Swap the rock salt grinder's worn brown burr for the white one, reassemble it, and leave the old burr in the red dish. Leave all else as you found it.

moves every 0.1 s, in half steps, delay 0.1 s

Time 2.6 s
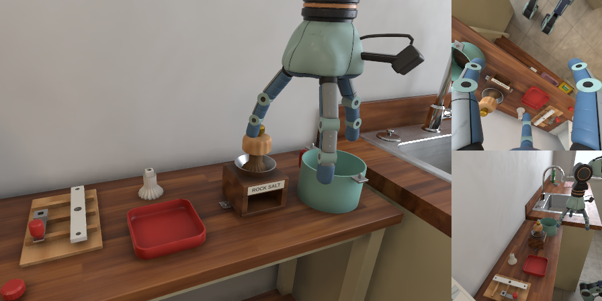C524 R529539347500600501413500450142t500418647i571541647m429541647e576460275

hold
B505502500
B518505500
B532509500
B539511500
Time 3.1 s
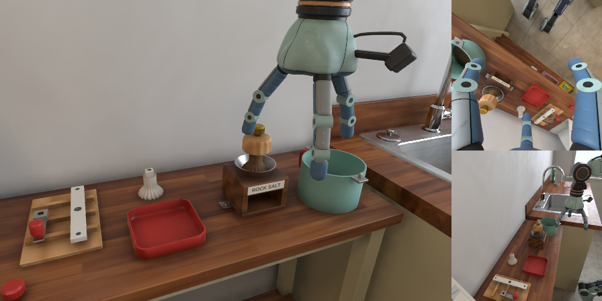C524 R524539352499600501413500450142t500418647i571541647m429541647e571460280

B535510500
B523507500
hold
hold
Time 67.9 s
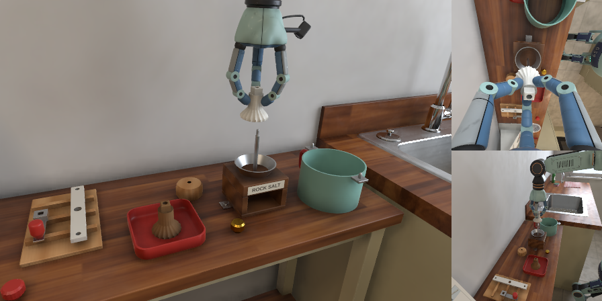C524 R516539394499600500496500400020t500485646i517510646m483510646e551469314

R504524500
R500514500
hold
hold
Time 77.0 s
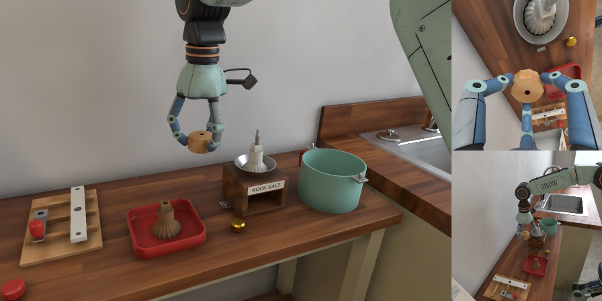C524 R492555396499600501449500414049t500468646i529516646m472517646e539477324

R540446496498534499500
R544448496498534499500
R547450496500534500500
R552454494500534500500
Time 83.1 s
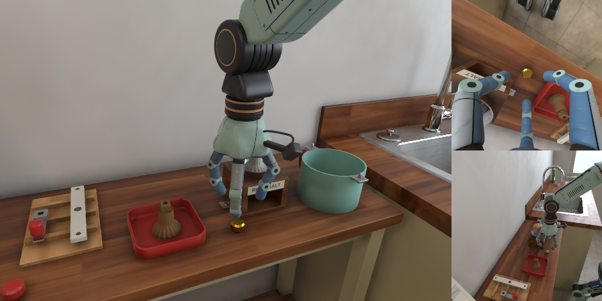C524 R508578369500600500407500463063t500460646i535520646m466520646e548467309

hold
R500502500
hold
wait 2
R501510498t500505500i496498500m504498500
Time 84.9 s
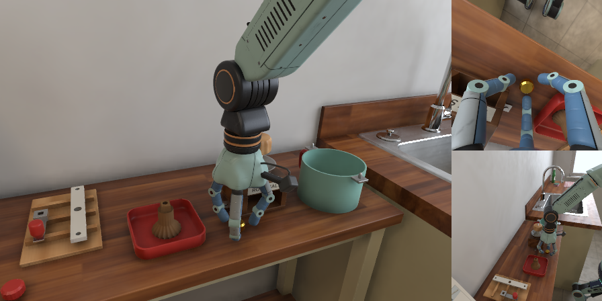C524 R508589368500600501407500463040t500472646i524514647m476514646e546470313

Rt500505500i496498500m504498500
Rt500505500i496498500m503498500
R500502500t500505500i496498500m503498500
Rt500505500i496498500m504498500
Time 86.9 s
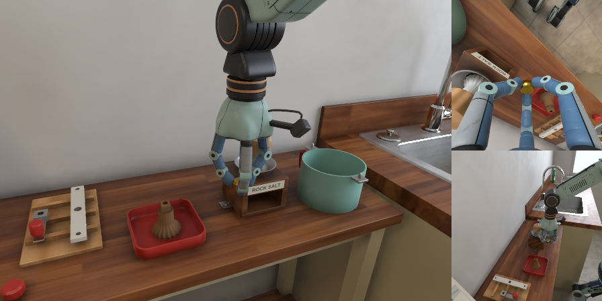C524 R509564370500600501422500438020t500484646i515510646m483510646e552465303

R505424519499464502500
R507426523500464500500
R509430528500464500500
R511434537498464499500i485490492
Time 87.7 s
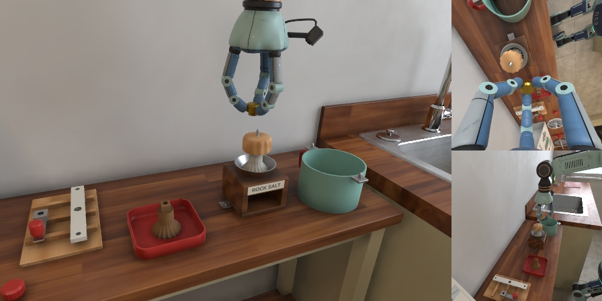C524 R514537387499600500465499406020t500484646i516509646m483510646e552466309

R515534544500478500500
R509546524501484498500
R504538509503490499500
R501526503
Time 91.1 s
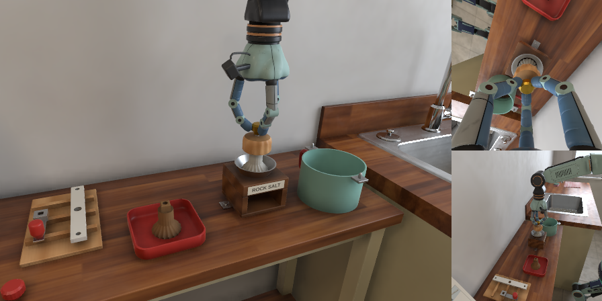C524 R517551394501600500497500600020t500483647i516508646m484509646e550470316

R501502503500618500500
R501502503501620498500
R501502503501618498500
R501502503501618498500i485492492
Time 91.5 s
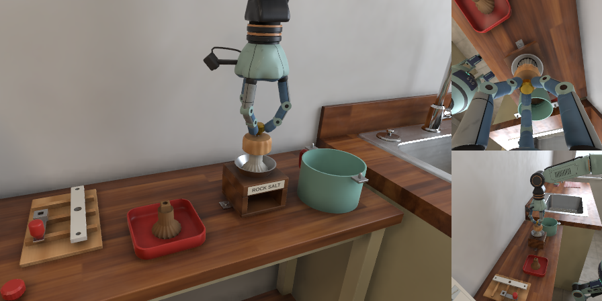C524 R516551394501600499568500573019t500483647i515508646m483509646e549470316

R502502501501620498500
R502502501501616498500
R502502501501618498500t500514493
R502502501501620498500
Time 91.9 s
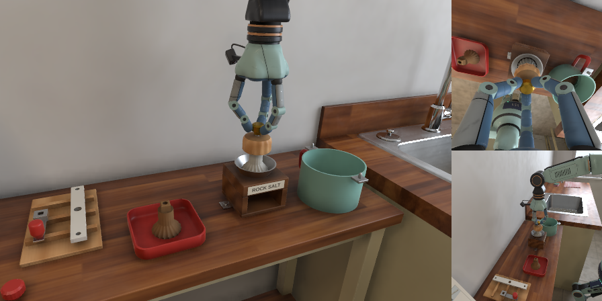C524 R517551394500600499600500492019t500483647i515508646m483509646e550470316

R502502501501616498500
R502502501500600500500
R500502500500578500500
R500502500500546500500
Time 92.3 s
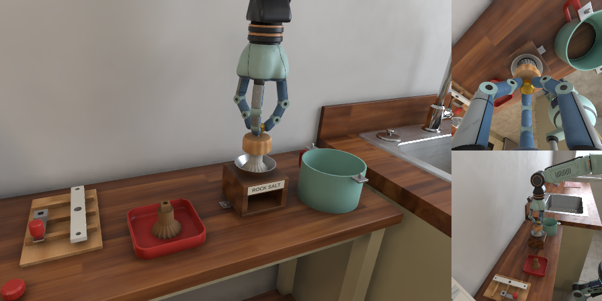C524 R517551394499600500559500419019t500483646i515509646m483509646e550470316

hold
hold
hold
Rt500506497i492495496m508495496
R500504500500496500500t500499500i499500500m501500500
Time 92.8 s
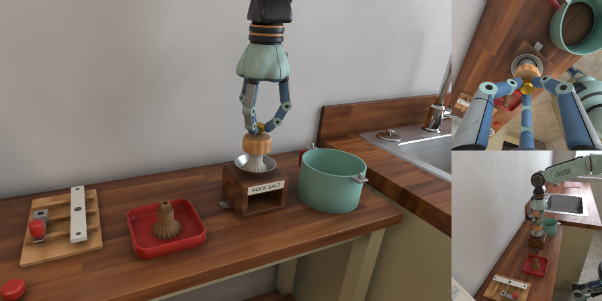C524 R517551394499600500553500415020t500483646i516509646m483509646e550470316

R500504500500486500500t500498500i502501500m498501500
R500502500498470499500t500496500i503502500m496502500
R500502500500434500500i503502500
R500500500500400500500
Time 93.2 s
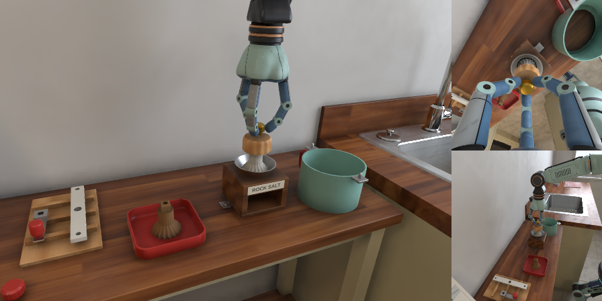C524 R517551394499600499574500433027t500479646i518511646m480511646e550470316

R500498500500386500500t500497500i502501500m500501500
R500500500499382502500
R500500500499382502500
R500500500499382502500
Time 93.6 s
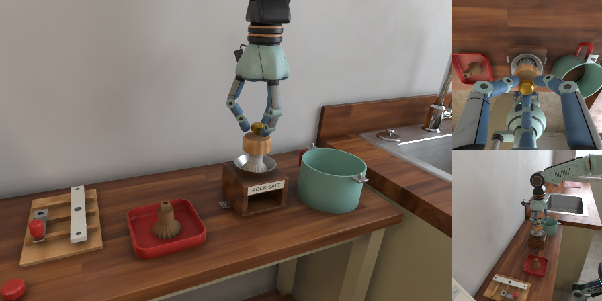C524 R517551394500600499597500525031t500476646i520512646m480512646e550470316

R498500499499380502500
R500500500500382500500
R500498500502382501500
R500498500499382502500m499500500
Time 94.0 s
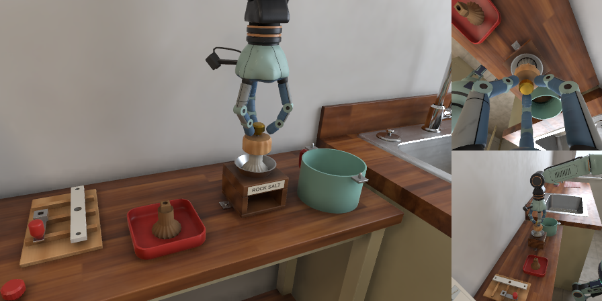C524 R517551394501600500551500586031t500476646i520512646m480512646e550470316

R500500500499382502500
R500500500499382502500
R500500500500384500500
R500500500500382500500
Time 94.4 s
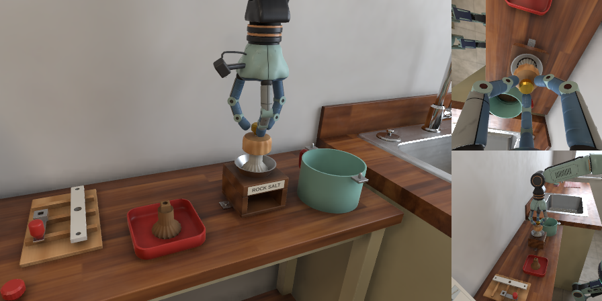C524 R517551394501600500465500594031t500476646i520512646m479512646e550469316

R500500500500382500500
R500500500499384502500
R500500500499380502500
R500500500500380500500
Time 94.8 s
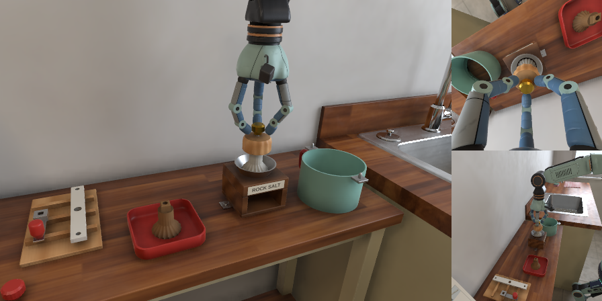C524 R517551394500600501402500519031t500476646i520512646m479512646e550469315

R500498500500382500500
R500498500499384502500
R499500502499384502500
R499500502500384500500
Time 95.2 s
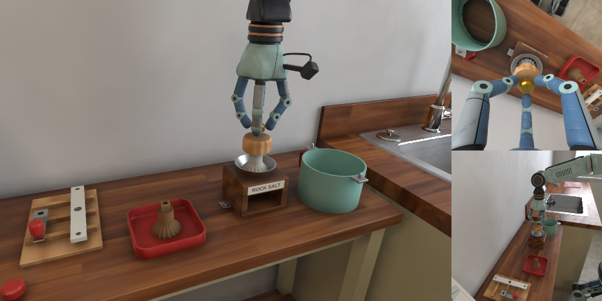C524 R517551394499600500417500445031t500476646i520512646m479512646e550469315

R498500499500382500500
R499500497499382502500
R500500500499382502500
R500500500501390503500
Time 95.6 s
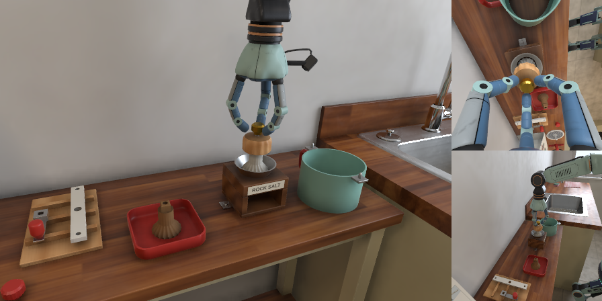C524 R516551394499600500491500400031t500476646i520512646m479512646e550470316

R500500500500432500500
R500500500500476500500
R500500500500496500500
hold
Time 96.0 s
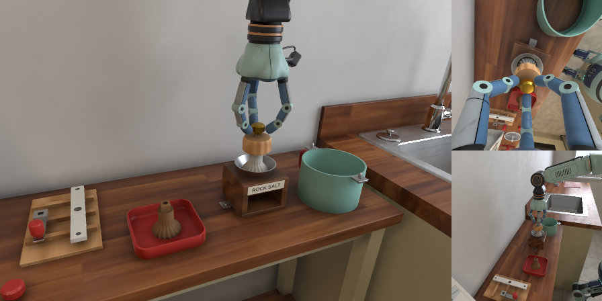C524 R516551394499600500522500402031t500476646i520512646m479512646e550470316

Rt500504500i497498500m504498500
hold
Rt500504500i497498500
Rt500504500i499499500m504498500
Rt500504500i501500500
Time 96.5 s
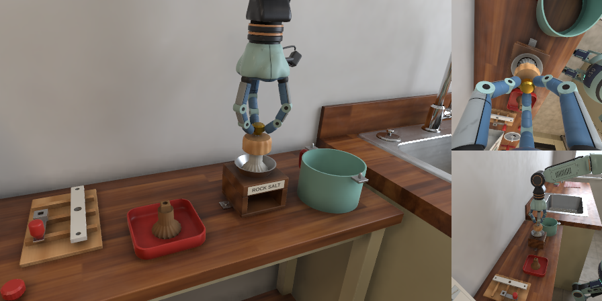C524 R516551394499600500521500402023t500481647i518511647m483510647e550470316

Rt500499500m504498500
Rt500504498i494496497m505497497
Rt500508496i488494495m509494495
R500500500500506500500i489494495
R500500500500530500500t500509496i489494495m510495495
R500500500500560500500
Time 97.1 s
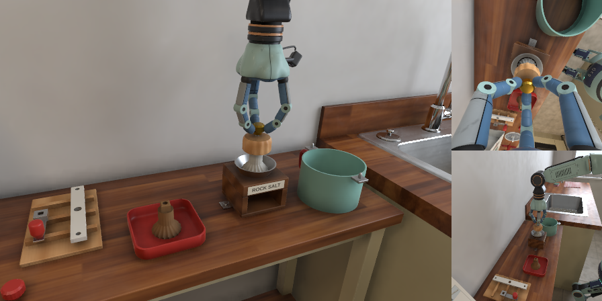C524 R516551394499600500512500401021t500482646i517509646m485509646e550470316

R500500500501590498500m509494495
R500500500501608498500m509493495
R500500500500616500500t500509496i487494494m510492494
R500500500500618500500t500511495i486493493m512491493
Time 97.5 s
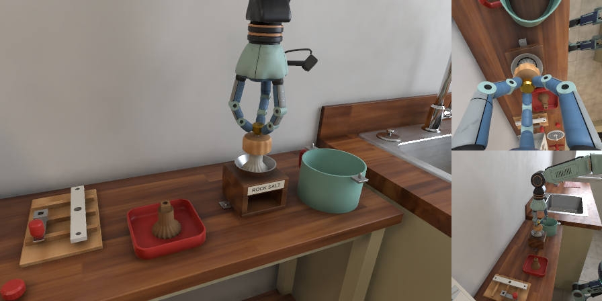C524 R517551394499600500440500420020t500482646i517509646m485509646e550469315

R498500499501620498500t500512494i484493492m513490492
R498500499501616498500
R498500499500618500500i485493493
R498500499500620500500
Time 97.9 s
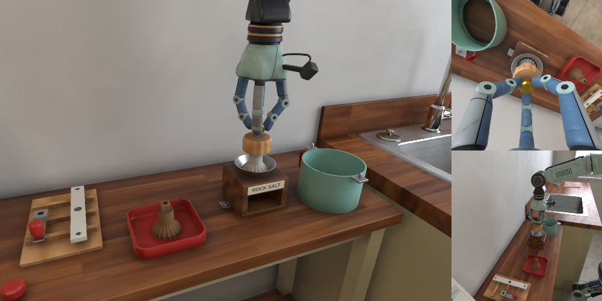C524 R517551394500600501401500486020t500482646i517508646m485508645e550469315

R500500500500618500500
R498500499501618498500
R497500501501618498500
R497500501500620500500
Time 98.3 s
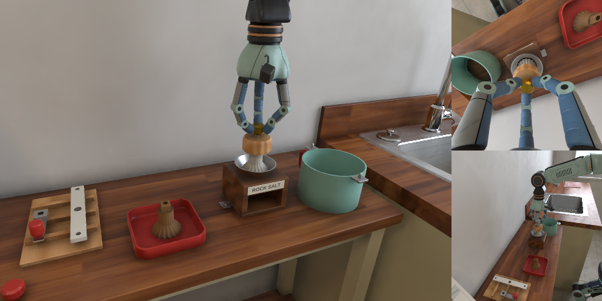C524 R517551394501600501436500577020t500482646i516508645m484508645e550469315

R497500501500618500500
R497500501500618500500
R497500501500618500500
R499500502501618498500
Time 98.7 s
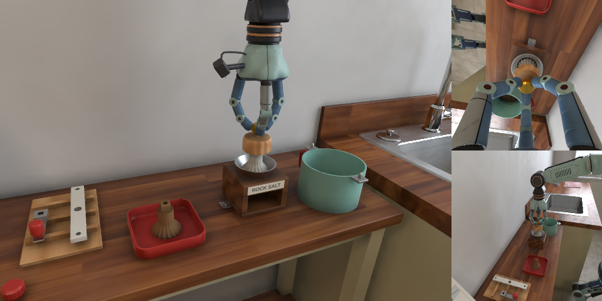C524 R517551394501600500509500600020t500482646i516509645m484507646e550470316

R499500502501618498500
R497500501500618500500t500513494i488493494m515492492
R499500502500618500500
R499500502501618498500
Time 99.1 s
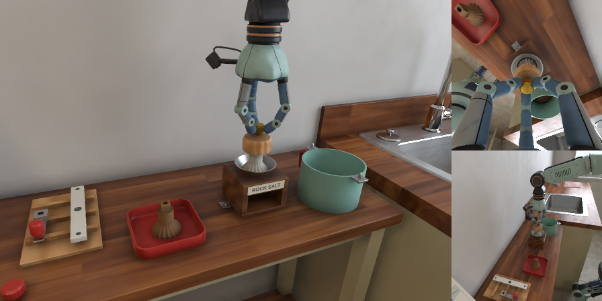C524 R517551394500600499589500545020t500482646i516509646m484508646e550470316

R499500502501616498500
R499500502501616498500
R499500502501618498500
R499500502500614500500
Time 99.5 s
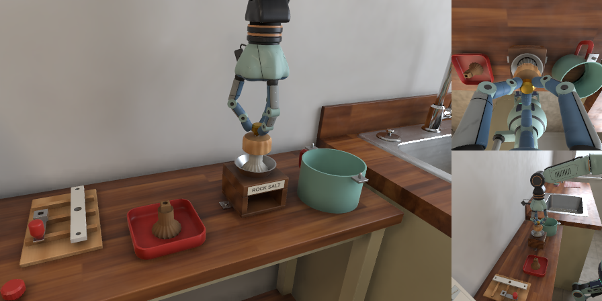C524 R516551394500600499591500458020t500483646i516509646m484509646e550470316

R500500500500598500500i486492493m514489492
R500500500501578498500
R500500500501544498500
R500500500500516500500
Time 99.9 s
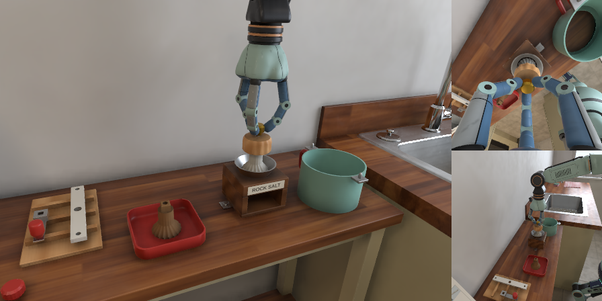C524 R516551394500600500556500417020t500483646i517509646m484508646e550470316

hold
hold
R500500500500498500500t500509496i489494495m511492494
R500500500500496500500t500503499i496498499m504497499
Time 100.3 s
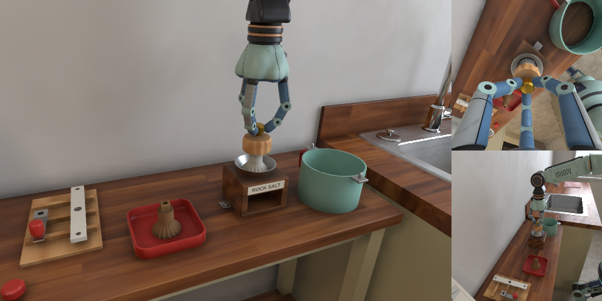C524 R516551394500600499553500415020t500483646i516509646m484508646e550470316

R500500500500486500500t500499500i501500500m499501500
R500500500500472500500t500497500i503501500m497502500
R500500500499438502500t500497499i503501499
R500500500499406502500i502501500
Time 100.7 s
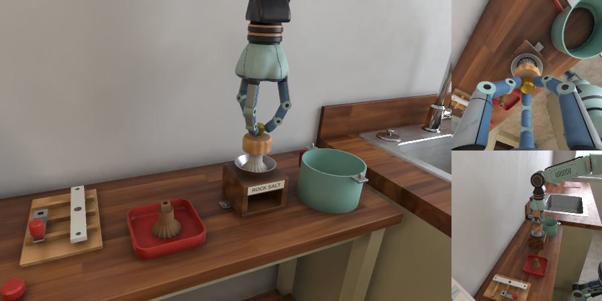C524 R516551394499600499574500432026t500480646i519511646m482510646e550470316

R500500500500394500500m499501500
R500500500500390500500t500498501m499501500
R500500500499392502500t500498501m498501500
R500500500499390502500t500498501i501501500
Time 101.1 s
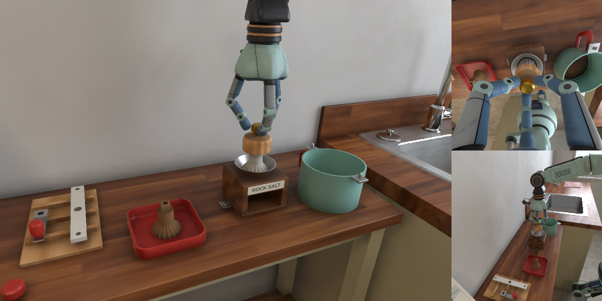C524 R516551394500600499600500508029t500478646i520511646m480511646e550470316

R500500500499392502500
R500500500499394502500
R500500500500390500500
R500500500500390500500
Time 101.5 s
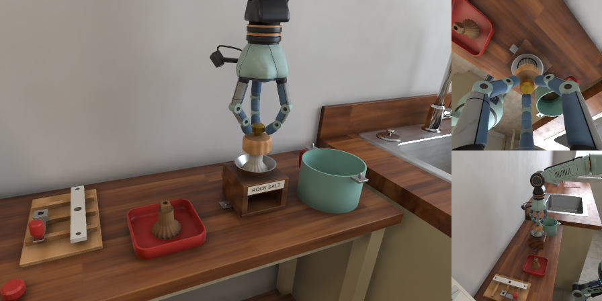C524 R516551394501600500561500579031t500477646i521512646m479511646e549470316

R500500500499392502500
R500500500499392502500
R500500500499392502500
R500500500500390500500
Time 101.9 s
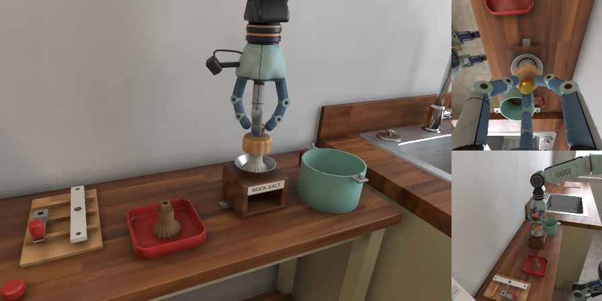C524 R516551394501600500494500600031t500477646i521512646m479511646e550470316

R502500501500390500500
R500500500499392502500
R500500500499390502500
R500500500500390500500
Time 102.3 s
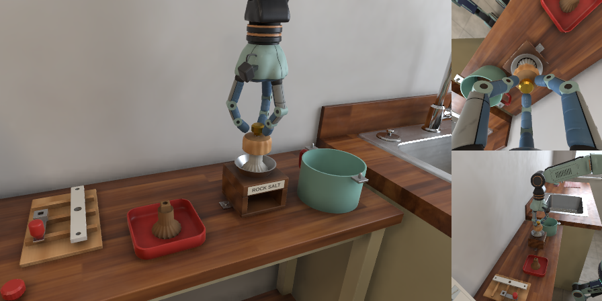C524 R516551394500600501422500562031t500477646i521512646m479511646e550469315

R500500500500392500500
R500500500499390502500
R500500500499392502500
R499500502500392500500
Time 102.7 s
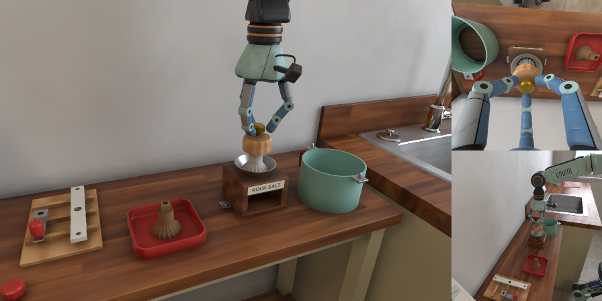C524 R517551394500600500404500474031t500477646i521512646m479511646e550469315

R499500502500392500500
R500500500499390502500
R501500498499392502500
R500500500502390501500
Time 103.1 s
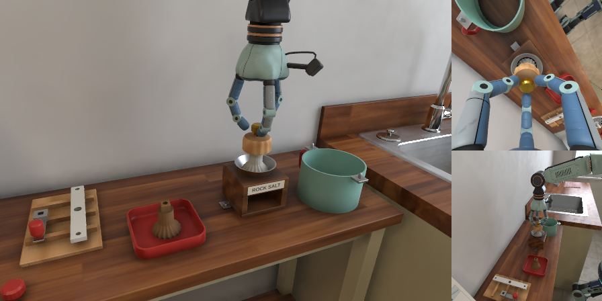C524 R516551394499600500445500416031t500477646i521512646m479511646e550469316

R500500500502390501500
R500500500499400502500
R500500500499436502500
R500502500500480500500
